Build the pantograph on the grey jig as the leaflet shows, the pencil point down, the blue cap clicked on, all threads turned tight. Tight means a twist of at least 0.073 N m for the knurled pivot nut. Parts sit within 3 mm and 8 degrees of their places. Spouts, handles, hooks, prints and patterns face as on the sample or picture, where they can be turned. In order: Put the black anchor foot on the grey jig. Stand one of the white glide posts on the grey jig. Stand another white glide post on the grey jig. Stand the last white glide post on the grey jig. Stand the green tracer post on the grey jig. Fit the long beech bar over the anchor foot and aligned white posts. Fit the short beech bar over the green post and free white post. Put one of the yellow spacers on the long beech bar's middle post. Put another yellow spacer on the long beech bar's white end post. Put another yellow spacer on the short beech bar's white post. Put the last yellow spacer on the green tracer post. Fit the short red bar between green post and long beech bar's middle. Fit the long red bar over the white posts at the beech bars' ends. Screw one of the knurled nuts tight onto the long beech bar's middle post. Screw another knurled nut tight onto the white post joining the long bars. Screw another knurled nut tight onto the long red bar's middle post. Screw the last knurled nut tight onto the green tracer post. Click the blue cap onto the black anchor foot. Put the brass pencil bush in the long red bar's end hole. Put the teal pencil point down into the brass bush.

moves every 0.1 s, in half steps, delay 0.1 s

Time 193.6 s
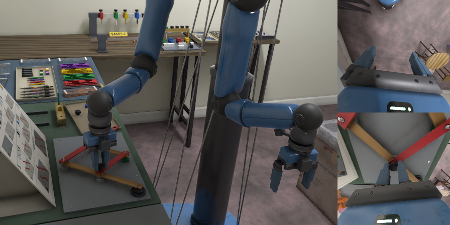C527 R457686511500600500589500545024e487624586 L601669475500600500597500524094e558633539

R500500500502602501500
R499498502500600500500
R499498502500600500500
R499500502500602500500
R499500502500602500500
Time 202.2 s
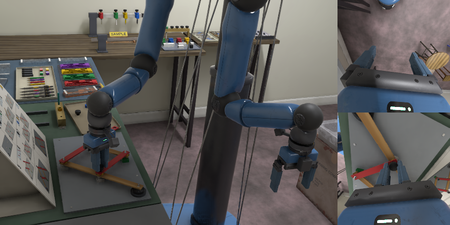C527 R457686511500600500426500433023e487623585 L601669475500600500597500524094e558633539

R500500500500608500500
R500500500500600500500
R500500500500562500500
R500500500500522500500
hold
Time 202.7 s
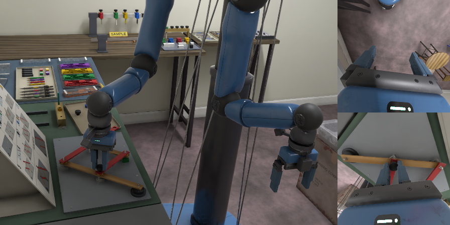C527 R457686511500600500401500515023e486623585 L601669475500600500597500524094e558633539

hold
R500500500500498500510
R500500500500498500507
hold
hold
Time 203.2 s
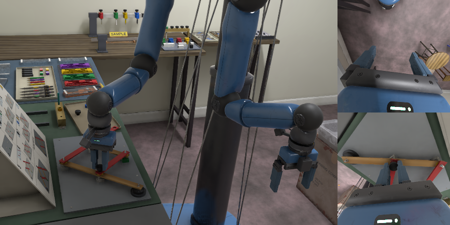C527 R457686511500600500401500516023e486623585 L601669475500600500597500524094e558633539

R500500500500492500500
R500498500500454500500
R500498500500414500500
R500500500500396500500
R502500501500392500500
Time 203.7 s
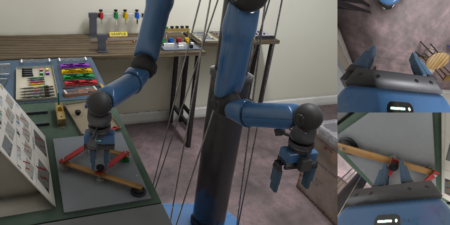C527 R457686511500600500402500481030e486623585 L601669475500600500597500524094e558633539

R500500500500390500500
R500500500500392500500
R500498500500392500500
R500498500500392500500
R499500502500392500500
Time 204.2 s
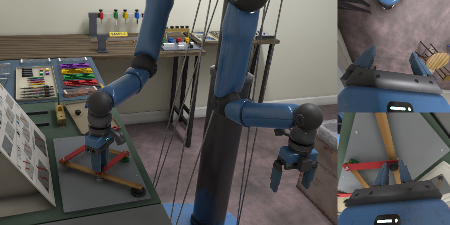C527 R457686511500600500467500406030e487623585 L601669475500600500597500524094e558633539

R499500502500392500500
R500500500500390500500
R500500500500390500500
R500500500500392500500
R500500500500392500500
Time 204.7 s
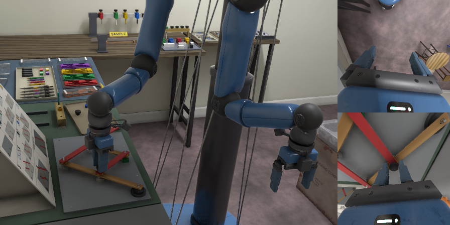C527 R457686511500600500566500425030e487624585 L601669475500600500597500524094e558633539

R500500500500392500500
R500498500500392500500
R500498500500392500500
R500500500500392500500
R500500500500392500500
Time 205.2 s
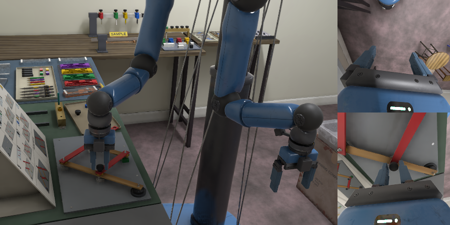C527 R457686511500600500598500519030e487624585 L601669475500600500597500524094e558633539

R500500500500392500500
R500500500500392500500
R502498501500390500500
R502498501499390502500
R500500500499392502500
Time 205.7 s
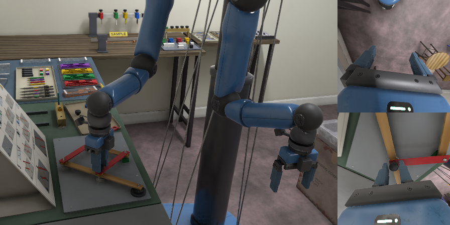C527 R457686511501600500533500594030e486623585 L601669475500600500597500524094e558633539

R500500500500392500500
R500500500500392500500
R499500502500392500500
R499500502500398500500
R500498500500438500500
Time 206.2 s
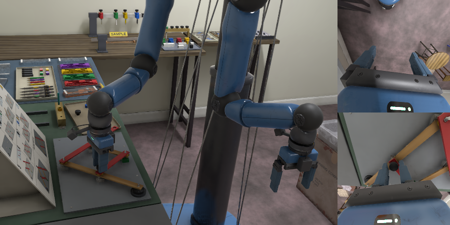C527 R458687511500600500435500576030e487624585 L601669475500600500597500524094e558633539

R500498500500480500500
hold
R500500500
R500500500500508500489
R500500500500546500500
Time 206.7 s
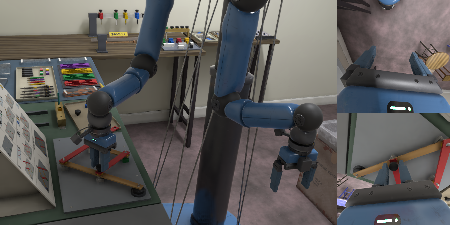C527 R457686511500600500416500555030e487624585 L601669475500600500597500524094e558633539

R500500500500588500500
R500500500500606500500
R500500500500608500500
R500500500500608500500
R500500500500608500494
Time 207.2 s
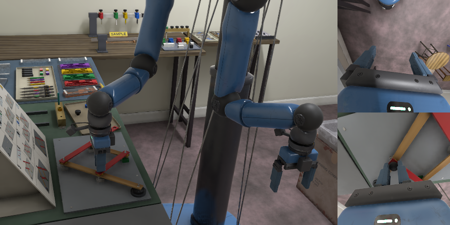C527 R457686511500600500478500598024e487624585 L601669475500600500597500524094e558633539

R500500500500608500500
R500500500500608500500
R500500500500610500500
R500500500500610500500
R500500500500608500500
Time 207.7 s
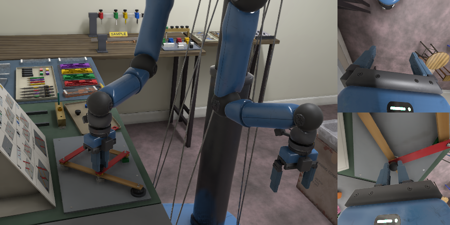C527 R458687511500600500574500568024e487624585 L601669475500600500597500524094e558633539

R499500502500608500500
R499500502500608500500
R500500500500608500500
R500500500500608500500
R500500500500610500500
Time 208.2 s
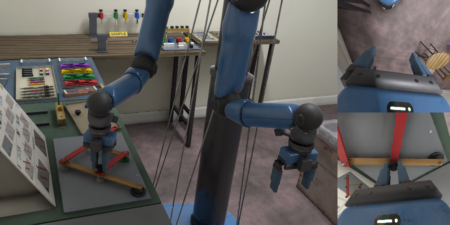C527 R457687511500600500595500470024e487624585 L601669475500600500597500524094e558633539

R499500502501608498500
R499500502501608498500
R500500500500608500500
R502500501502608501500
R502500501500610500500
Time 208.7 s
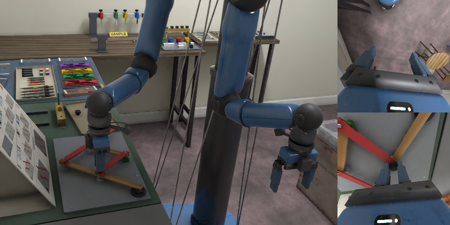C527 R457687511500600500522500402024e487624585 L601669475500600500597500524094e558633539

R500500500500608500500
R500500500500608500500
R500500500500608500500
R500500500500608500500
R500500500500610500500
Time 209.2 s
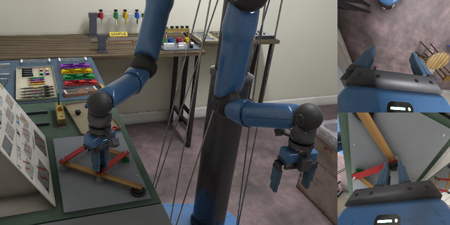C527 R457687511500600500427500432024e487623585 L601669475500600500597500524094e558633539

R500500500500610500500
R500500500500600500500
R500500500500562500500
hold
hold
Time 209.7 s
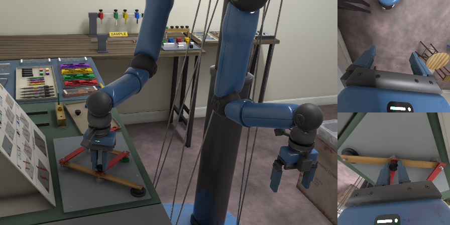C527 R457687511500600500401500515024e486623585 L601669475500600500597500524094e558633539

hold
R500500500500500500510
R500500500500500500507
hold
hold
hold
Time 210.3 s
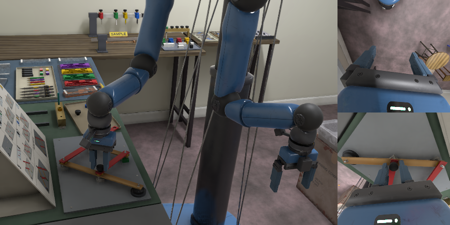C527 R457687511500600500401500516034e486623585 L601669475500600500597500524094e558633539

hold
R502498501500476500500
R502498501500430500500
R500500500500400500500
R500500500500394500500
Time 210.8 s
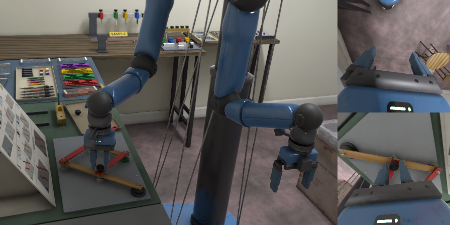C527 R458687511500600500400500491031e487623585 L601669475500600500597500524094e558633539

R500500500500392500500
R499500502500390500500
R499500502500392500500
R500498500500392500500
R500498500500392500500
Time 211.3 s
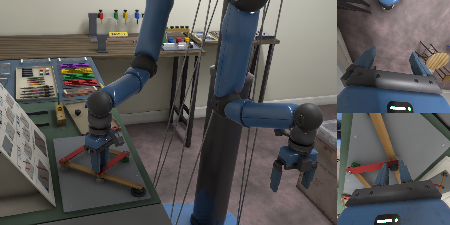C527 R457687511500600500457500410031e487624585 L601669475500600500597500524094e558633539

R500500500501392498500
R500500500501392498500
R500500500500392500500
R500500500500392500500
R500500500500390500500
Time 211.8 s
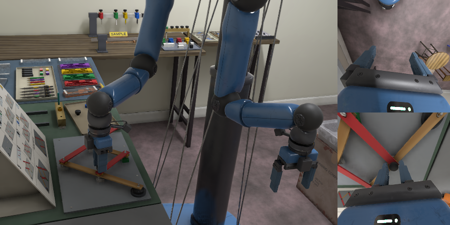C527 R457687511500600500557500418031e487623585 L601669475500600500597500524094e558633539

R500498500500390500500
R500498500500392500500
R500500500500392500500
R500500500500392500500
R500500500500392500500
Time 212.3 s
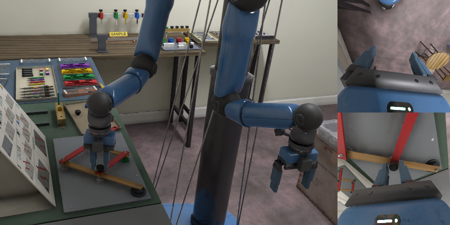C527 R457687511500600500600500508031e487623585 L601669475500600500597500524094e558633539

R500500500500392500500
R500500500500392500500
R500498500500392500500
R500498500500390500500
R500500500500390500500
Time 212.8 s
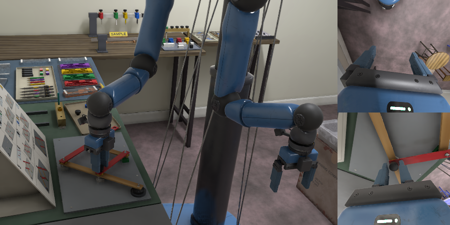C527 R457687511500600500543500590031e487623585 L601669475500600500597500524094e558633539

R499500502500392500500
R499500502500392500500
R500500500500392500500
R500500500500392500500
R500498500500416500500
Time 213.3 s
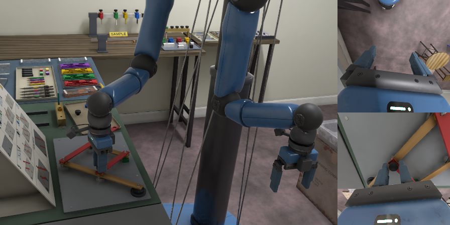C527 R457687511500600500443500582031e487623585 L601669475500600500597500524094e558633539

R502498501500462500500
hold
R500500500
R500500500500500500500
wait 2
R500500500500546500489
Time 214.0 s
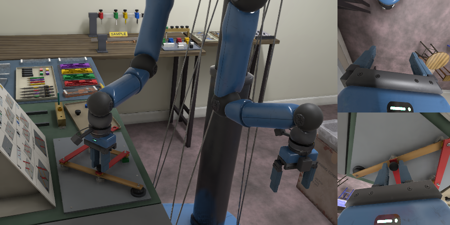C527 R458687511500600500416500555031e487623585 L601669475500600500597500524094e558633539

R500500500500594500500
R500500500500608500500
R500500500500608500500
R499500502500608500500
R499500502500608500500
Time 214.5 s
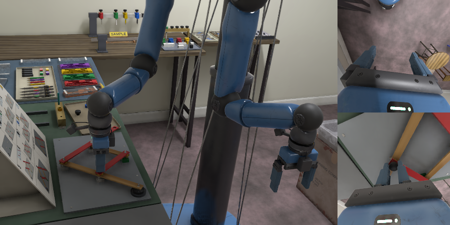C527 R458687511500600500489500599024e487623585 L601669475500600500597500524094e558633539

R499500502500608500494
R500500500500608500500
R500500500500608500500
R500500500500608500500
R499500502500608500500
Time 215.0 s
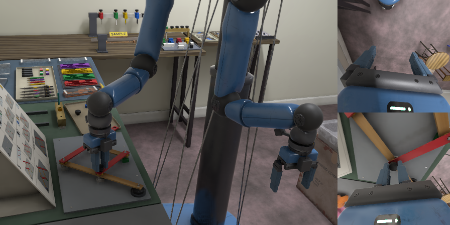C527 R457687511500600499580500560024e487624585 L601669475500600500597500524094e558633539

R499500502502608501500
R500500500503610499500
R500500500500610500500
R501500503500608500500
R501500503500608500500
